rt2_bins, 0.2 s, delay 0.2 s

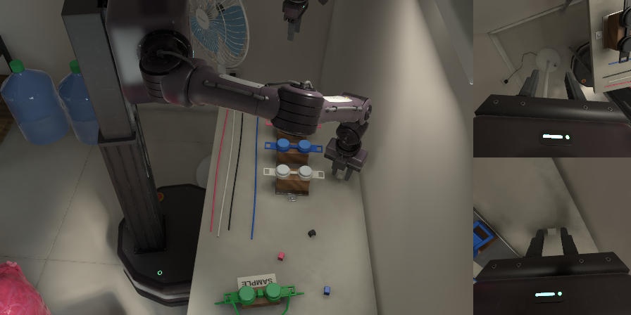R 550 -221 31, 6 6 -100, 77 -64 0, 30. L 501 291 196, 0 0 -100, -55 -83 0, 47. Base. Camera 133 -992 1057, 8 65 -76, 99 -13 -1

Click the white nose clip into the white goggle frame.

0 128 129 125 128 128 130 184 128 128 128 128 128 128 145 128 128 128
